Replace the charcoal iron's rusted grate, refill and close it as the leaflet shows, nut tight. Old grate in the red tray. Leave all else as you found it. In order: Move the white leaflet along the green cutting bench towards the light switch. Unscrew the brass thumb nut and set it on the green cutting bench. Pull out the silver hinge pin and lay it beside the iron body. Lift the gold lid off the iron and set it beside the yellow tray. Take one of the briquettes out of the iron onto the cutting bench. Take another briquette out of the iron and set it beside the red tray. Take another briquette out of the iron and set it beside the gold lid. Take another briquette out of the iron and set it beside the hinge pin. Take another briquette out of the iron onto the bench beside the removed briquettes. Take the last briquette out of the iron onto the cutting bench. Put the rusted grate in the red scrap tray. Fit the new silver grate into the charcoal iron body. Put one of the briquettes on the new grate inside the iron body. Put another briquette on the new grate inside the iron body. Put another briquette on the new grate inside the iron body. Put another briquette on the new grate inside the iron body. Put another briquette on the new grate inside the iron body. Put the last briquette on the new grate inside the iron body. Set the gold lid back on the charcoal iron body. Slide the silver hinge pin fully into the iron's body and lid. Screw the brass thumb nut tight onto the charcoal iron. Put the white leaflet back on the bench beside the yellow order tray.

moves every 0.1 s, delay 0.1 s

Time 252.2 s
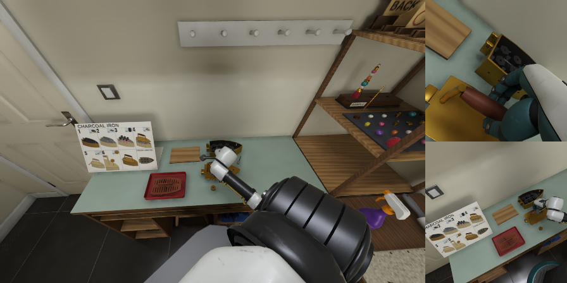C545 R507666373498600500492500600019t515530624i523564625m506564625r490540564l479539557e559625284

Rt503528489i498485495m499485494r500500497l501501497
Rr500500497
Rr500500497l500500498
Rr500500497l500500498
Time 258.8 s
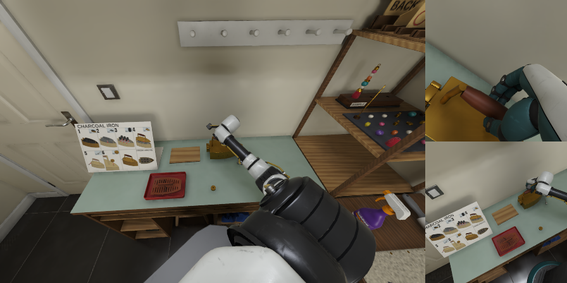C545 R514651411498600502493498600018t515530624i524563625m506563625r490543556l478542551e553614313

Rt500508498i500496499m500496499
Rt500499500i500501500m500501500
Rt500497500i500503500m500503500
Rt500495500i500505500m500505500
Rt500492500i500509500m500509500r500498503l500500503
Rt500494500i500506500m500507500r500497504l500499503
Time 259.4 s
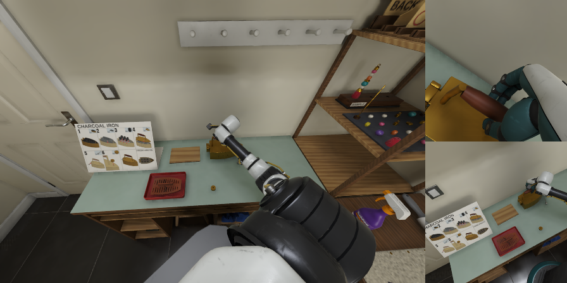C545 R514651411498600502493498600027t515526624i524568625m506567625r490543556l478542551e553614313

Rt500497500m500504500r500499505l501498506
R499497498r500499503
R499487498l500500503
R500477499r500500502l500500502
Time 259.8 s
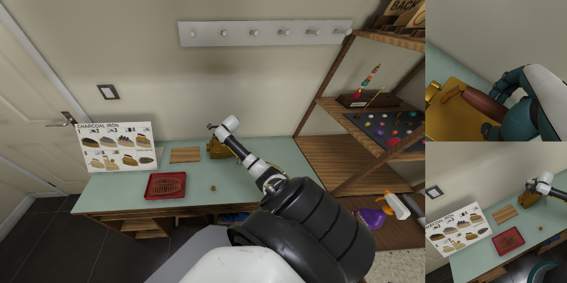C545 R514651411498600502493498600037t515521624i524572625m506572625r490541562l479540557e553613314

R500471499r500500502
R500474499r500500502
R499483499r500500502l500500501
Rr500500502
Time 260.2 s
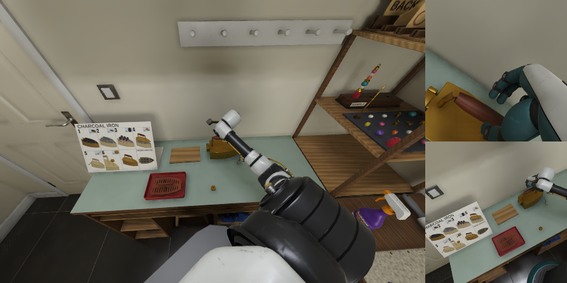C545 R514642411498600502493498600037t515521624i524572625m506572625r490540564l478540559e555610316

Rr500500502
hold
Rl501499500
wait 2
Rt500497501i499505501m500496498
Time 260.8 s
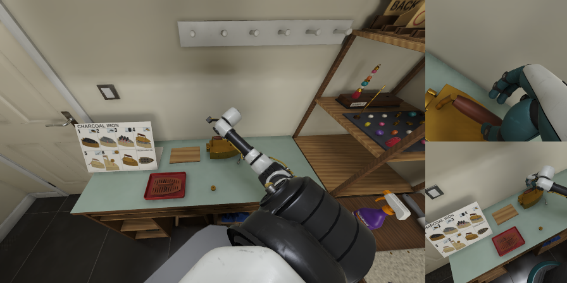C545 R514641411498600502493498600037t515521624i524572625m506572625r490540566l479539559e555610316

Rt500487502i497516502m499483487
Rt500475501i495525501m499475471
Rt500473499i493523499m500477457
Rt500480497i494517496
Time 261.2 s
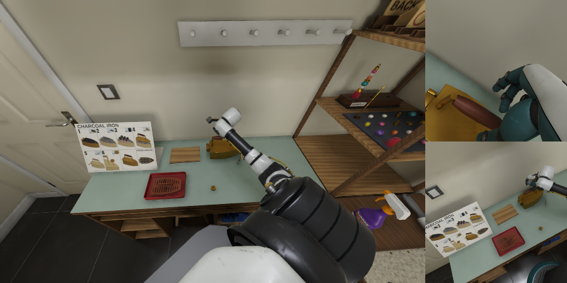C545 R514641411498600502493498600060t515498626i519598626m505546595r490540566l479539559e555610316

Rm501497484
Rm501499494
Rm500501495
R500496498t500505501i500495500
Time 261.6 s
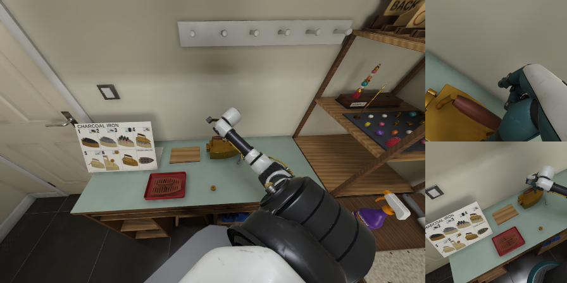C545 R514641411498600502493498600069t515488623i515601625m506543576r490540566l479539559e555610316

R501487498500502500500t500511501i500489500
R502477497499506501500t500515501
R507473493498519503500t500512500i500495498
R513479487497533506500t500512500i500491499
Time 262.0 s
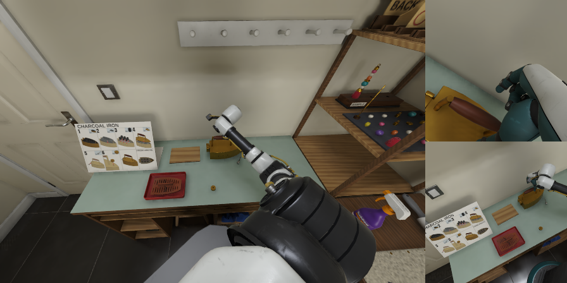C545 R515635410496600501502499600049t515503624i515590625m506544574r490540566l479539559e556609318

R518495482496543508500t500512500i500487500
R520511480496547508500t500512500i500487500
R520522479497549508500t500511500i500488500
R520526479499550506500t500509500i500495500
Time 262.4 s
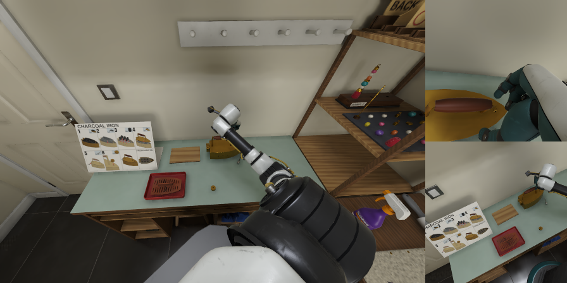C545 R522637404486599502558507581028t515517624i515575625m506544574r490540566l479539559e555611315

R519527479501550505500t500503500i500496500
R519528478504550503500t500502500i500497500
R519528477507549500500t500502500
R518529477509549497500t501510498i501489498m500500498r500500498l500501499
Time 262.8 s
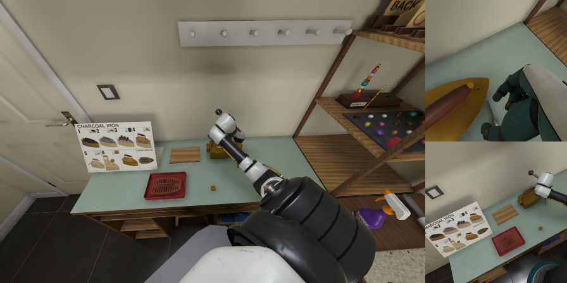C545 R530648396486598517595508531021t515522625i515571625m506544574r490540566l479539559e549617310

R517533477510549494500t500504499i500497499m501500500r499500500l500501500
R515537479511547493500t500499500i499502500m500500501r500500501l500500501
R513545482509539494500r500500501
R510549486508530495500
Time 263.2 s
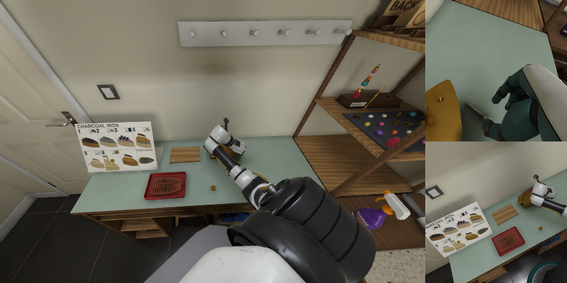C545 R537662389509595531596501471018t515524624i515569625m506544574r490540566l479539560e538621307

R506543491505518497500
R502531495
R501515498501502500500
hold
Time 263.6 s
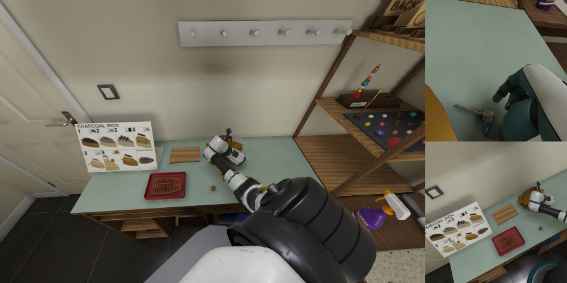C545 R539676387516593533590500456019t515523624i515570625m506544574r490540566l479539560e532622307

R500499499
hold
hold
R500507500500499500500
R501515500500498500500
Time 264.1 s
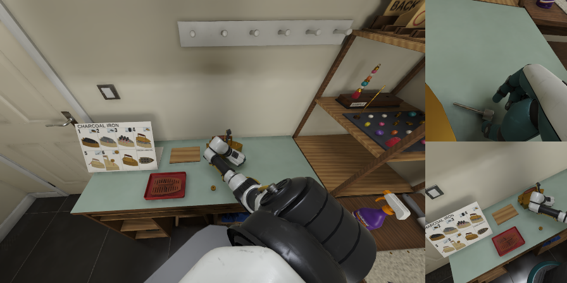C545 R539677387516593534590500457019t515523624i515570625m506544574r490540566l479539560e532622307

R501519500500498500500
R500515500500498500500
R499508499
hold
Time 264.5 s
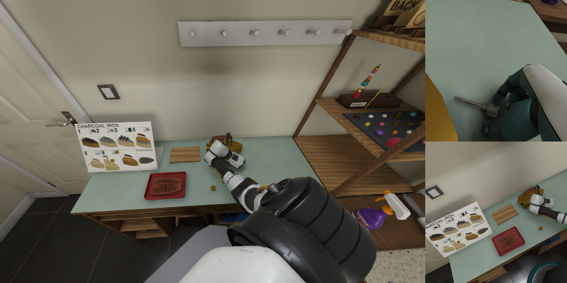C545 R539684388515593534591500459019t515523624i515570625m506544574r490540566l479539560e530622307

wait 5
R500499500
hold
Rt499500500
Rt499499501
hold
Rt500504500i500497500
Rt500506500
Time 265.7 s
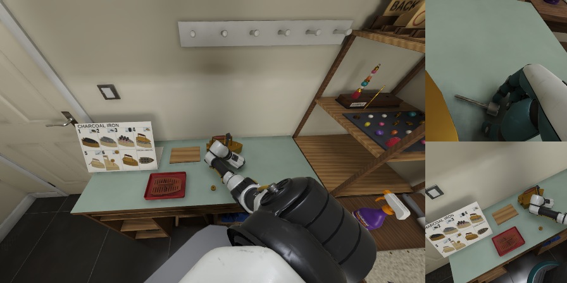C545 R539684388515593534591500459018t515524625i515570625m506544574r490540566l479539560e530622307

Ri500497501
Rt500506500i500497501
Rt500506499i500495500
Rt500506500i501493500
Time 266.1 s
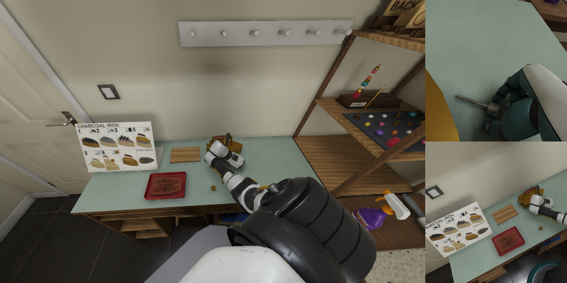C545 R539684388515593534591500459012t515529625i515567626m506544574r490540566l479539560e530622307

Rt499505500i500493500
Rt499504500i500493500
Rt500504498i501495498
Rt501511496i502489496m500500498r500500498l500500498
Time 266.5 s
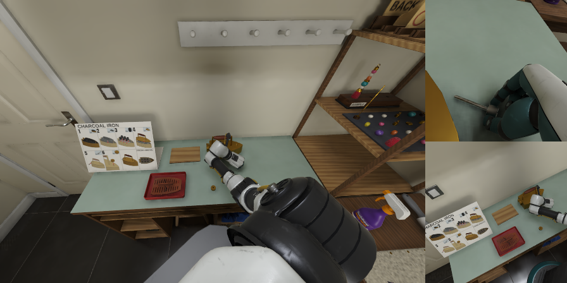C545 R539683388515593534591500459006t515532625i515562627m506544574r490540566l479539560e530622307

Rt501517494i503484494m500500497r500500497l501500497
Rt501519494i502484494m500500497r500500497
R500497498i502483494m500500497r500500497l501501497
R500489498m500500497r500500497
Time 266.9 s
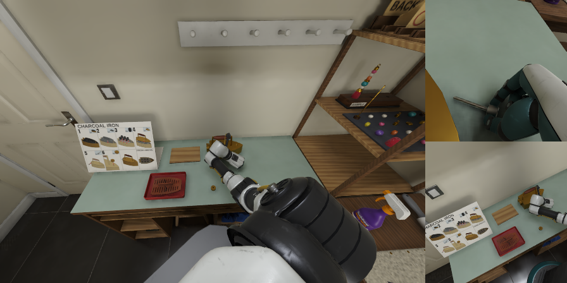C545 R539684388515593534591500459004t516533624i515560626m506544571r490540563l479539557e530622307

R497478497t501515495i503486495m500500497r500500497l500500498
R485471489501497500500t501509497i502490497m500500497r500500497l500500498
R471470477502493500500t500508498i501492498m500500497l500500498
R461474468503490499500i501491497m500500497r500501497l500501498
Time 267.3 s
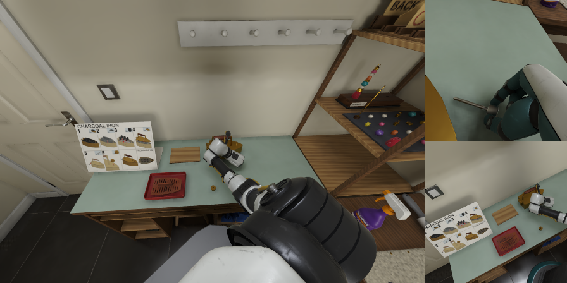C545 R536676385514593534592500461005t515533624i516561626m506544568r490540560l479540554e532624302

R456477465503489499500t501511497i501489496m500500497l500501498
R453480468503488499500t502513496i502487496m500500497
R451481473503488499500t502515495i502486495r499501499l500501499
R449480483504487499500t502517495i502485495m500501498l500501499
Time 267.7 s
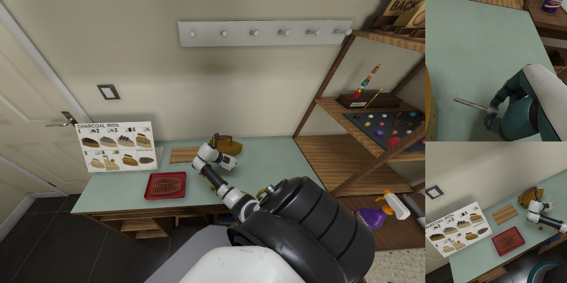C545 R520668374510591540597501475005t515533624i515561626m506544564r490541557l478541552e525629289

R447479492504486499500t502518494i503483494r500501499
R447479505504485500500r500501499
R449483515504486500500t502517494r500502499
R458496523504487500500
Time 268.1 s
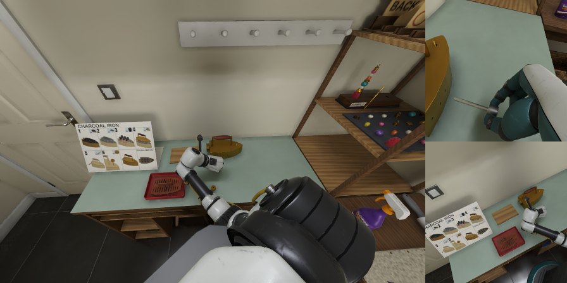C545 R500661372503589545600501493005t515534624i516561626m506545563r490542556l478542551e512629285

R467511526503488499500
R484525522502492500500t502515495i502484494
R498529516501496500500t502517494i503483493
R510520512
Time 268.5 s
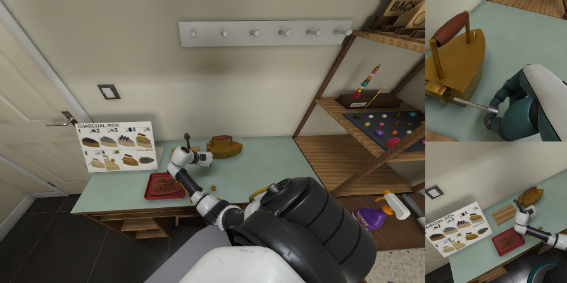C545 R489666381497588548600500506005t515534624i515561626m506545563r490543556l478542551e507626289

R514508510i503483494
R510499507
Rt502512496i501488496
Rt501507498i501491497
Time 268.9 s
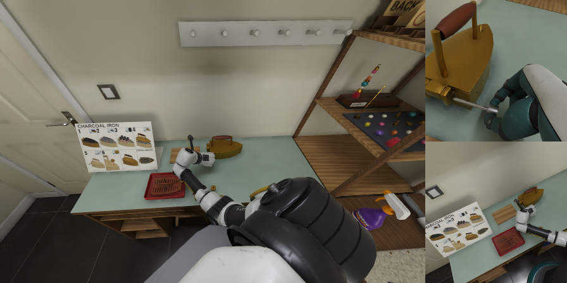C545 R493670385497587548600500507004t515534624i516561626m506545563r490543556l478542551e509626292

hold
Rm500500501
Ri501492498r500500501
R500497499501500500500
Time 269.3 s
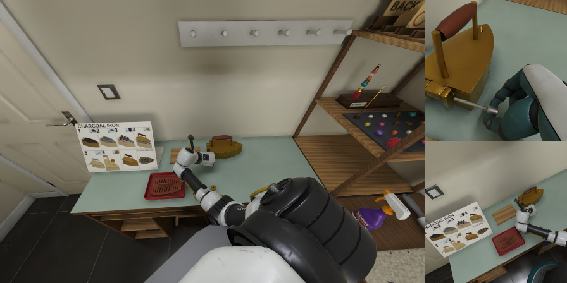C545 R493670385497587548600500507005t515533624i516561625m506545563r490543556l478542551e509626292

R500497500
R500497502
R499498503
R499498503
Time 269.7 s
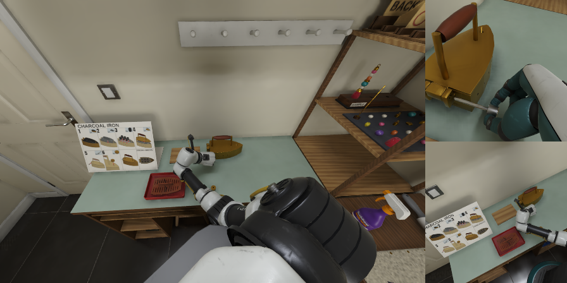C545 R493669386497587549600500507005t515533624i515561626m506545563r490543557l478542551e509626292

R499498503
R500498504
R500498504
hold
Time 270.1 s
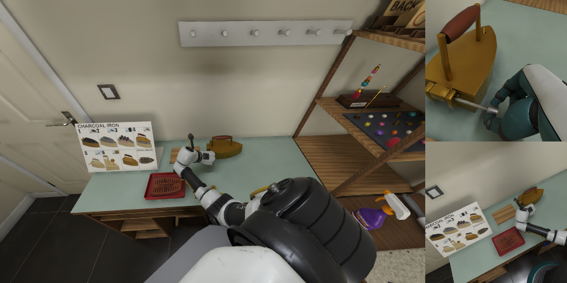C545 R493669388497587549600500507005t515533624i515561626m506545563r490543557l478542551e509625294

hold
hold
R499497502
R499497507
R499497512
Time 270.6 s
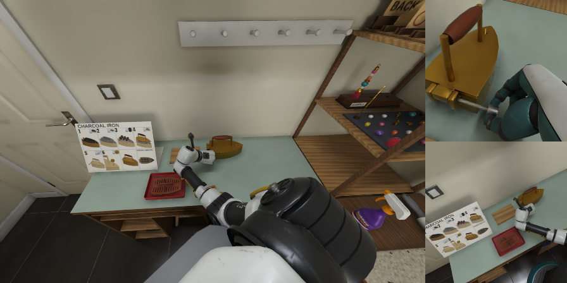C545 R492669389497587549600500507005t515533624i515561626m506545563r490543557l478542551e508624295

R499498513
R499498508
R499498503
hold
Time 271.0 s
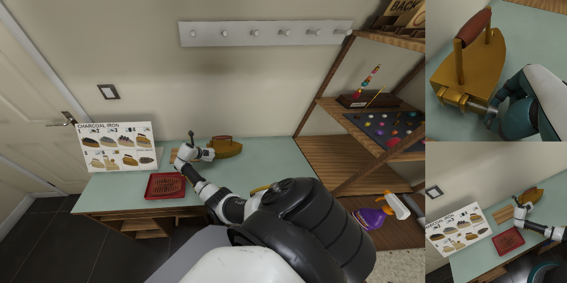C545 R492669393497587549600500507005t515533624i515561626m506545563r490543557l478542551e507623298

hold
hold
Rt501504499i501495499
Rt500499500i500499500
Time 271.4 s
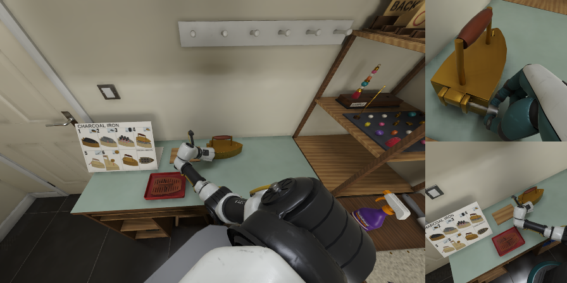C545 R492669393497587549600500507005t516533624i515561626m506545563r490543557l478542551e507623299

Rt500498500i500502500
Rt500496500i500504500
Rt500496500i500504500
Rm500500502r500499502l500499501
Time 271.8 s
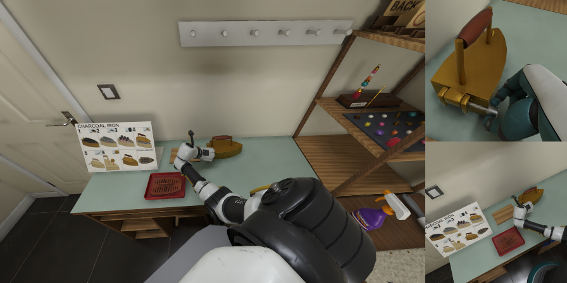C545 R492669393497587549600500507010t516530624i515565626m506545563r490543557l478542551e507623298

Rm500497504l500500503
Ri500500499m500499504r500497504l500499503
Rm500498505r500499503l501498506
Rm500498504r500497504
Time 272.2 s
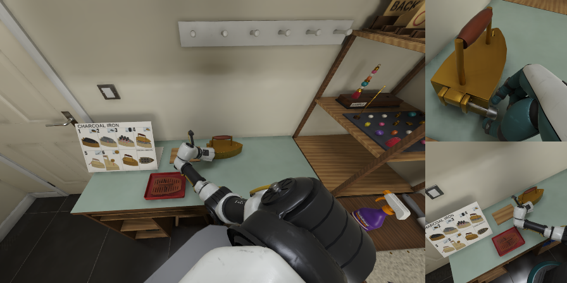C545 R492669393497587549600500507012t515528624i515566625m506544567r490541560l478541554e507623298

R500498493m500499504r500498503l500500503
R500498484r500499503l500500502
R495499482
R487500489m500501502
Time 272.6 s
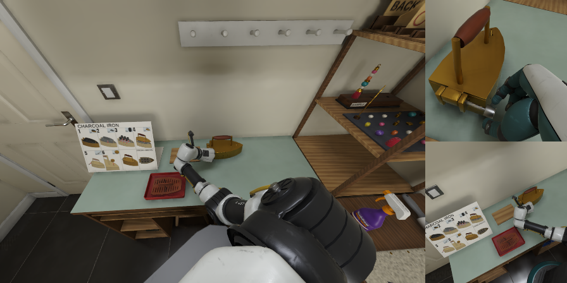C545 R492669390497587549600500507012t515528624i516567625m506542572r490539564l478539559e508624295

R483500501r500501501
R488500512r500501501
R495499517m500501501r500501501
R499498517
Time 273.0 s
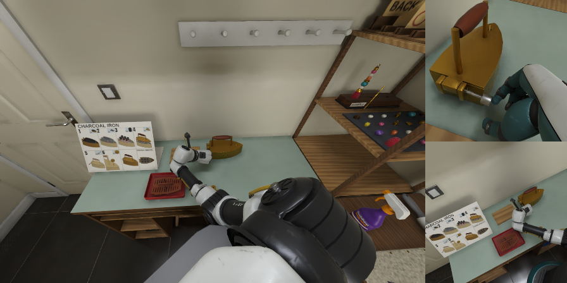C545 R487670391497587549600500507012t515528624i515567625m506543573r490540565l478539559e504621299

R500497514
R499497510
R499497506
hold
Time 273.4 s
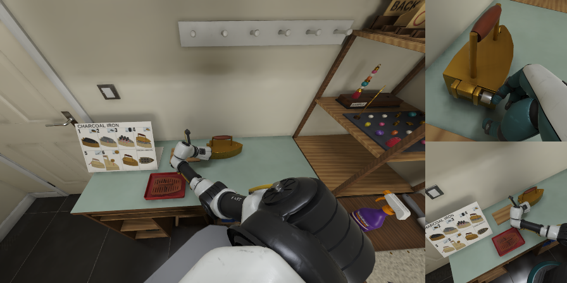C545 R487670396497587549600500507013t515528624i515567625m507544574r490540566l478539559e502619302

R500498500
hold
hold
hold
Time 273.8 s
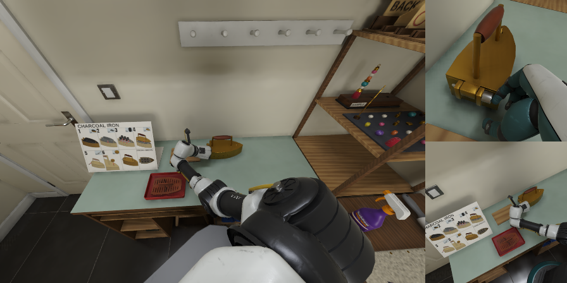C545 R487670397497587549600500507013t515528624i515567625m507544574r490540566l478539559e502619303

Rt499494500i499506501
Ri499508501
Rt500495500
Ri499506500
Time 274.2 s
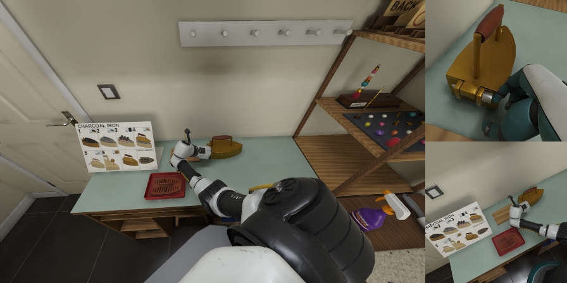C545 R487670397497587549600500507019t515523624i515570626m507544574r490540566l478539559e502619303

Ri500506500
hold
Ri500505500
hold
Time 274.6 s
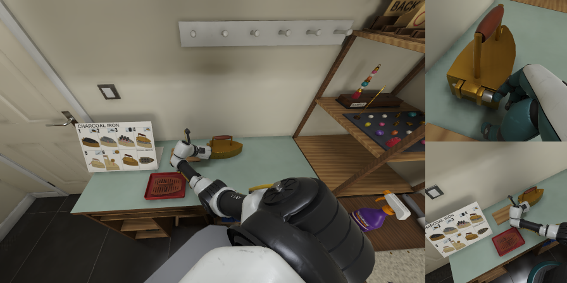C545 R487670397497587549600500507021t515522624i515572625m507544574r490540566l478539559e502619303

R502498493
R502496483
R504494472499496500500
R505490464496488500500
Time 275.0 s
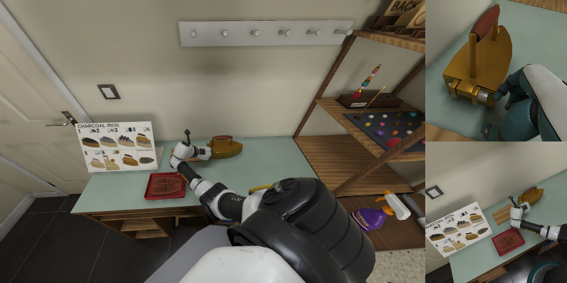C545 R488669392496587549600500508023t515522624i515576625m507544574r490540566l478539559e504622298

R507490462491477499500i500498500
R509493464486465498500i500496500
R510498470483457497500
R510501475482453497500
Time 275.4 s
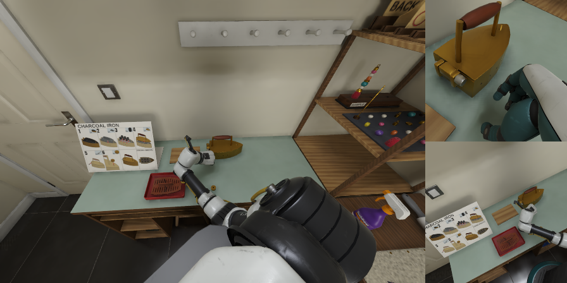C545 R490667379482594529589502546022t515521624i515573625m507544574r490540566l478539559e517630284

R508503477484452496500
R507505478487451496500
R507506477490451496500
R506505477493450497500
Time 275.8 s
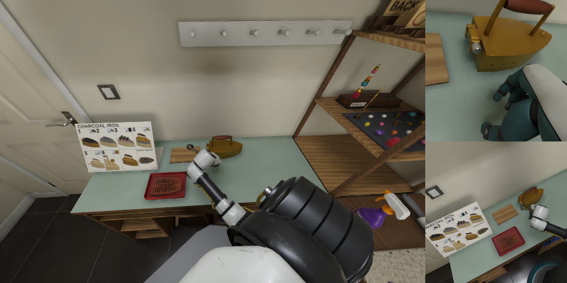C545 R493669369478598498544512589022t515521624i515573625m507544574r490540566l478539559e534632279

R506505476497450497500
R506505476500449498500
R506506475502449499500
R506505476503449500500
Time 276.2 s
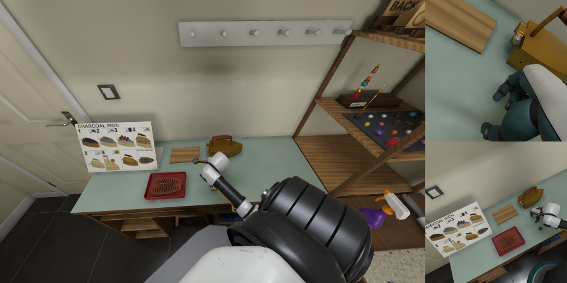C545 R496672360488598485480513597022t515521624i515573625m507544574r490540566l478539559e553629278

R506505476505449500500
R506505476506450501500
R506506476507451502500
R506505478507454503500
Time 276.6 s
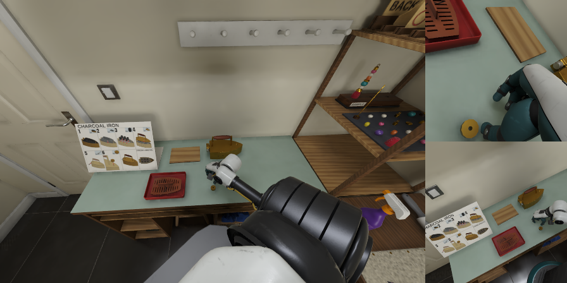C545 R498674350497599487425506565022t515521624i515573625m507544574r490540566l478539559e570621281

R505504481506460503500
R503503486505470503500
R501502492503482502500
R501501497501492501500
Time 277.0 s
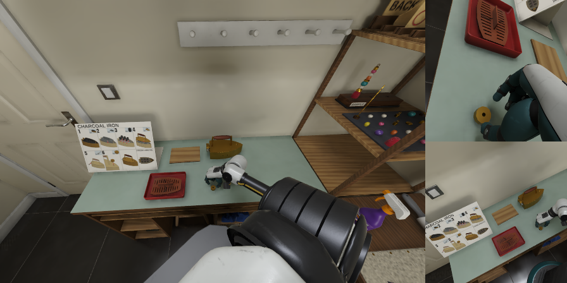C545 R500676345498600494404500529022t515521624i515573625m507544574r490540566l478539559e578615285

hold
hold
R499499500
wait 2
R498499500
hold
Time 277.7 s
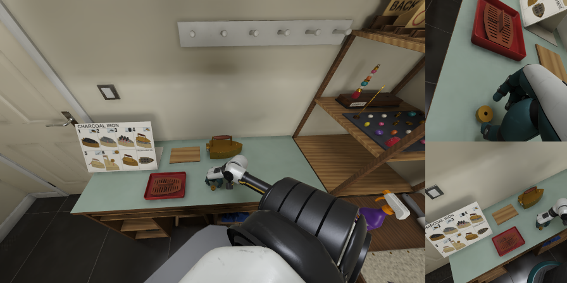C545 R500676344498600493404499527022t515521624i515573625m507544574r490540566l478539559e578614286

R498499500
hold
hold
R498507500500500499500t500499500i500501500
R498515501500501499500
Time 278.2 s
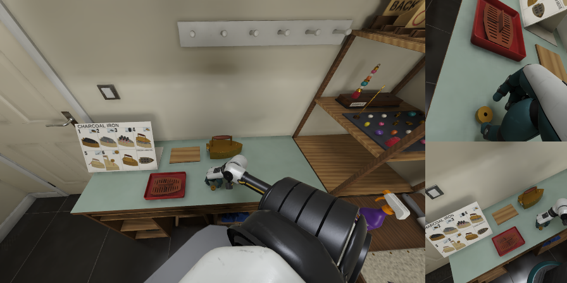C545 R500676345498600493404499527022t515521624i515573625m507544574r490540566l478539559e577615285

R498519501
R498516500
R499510499
hold
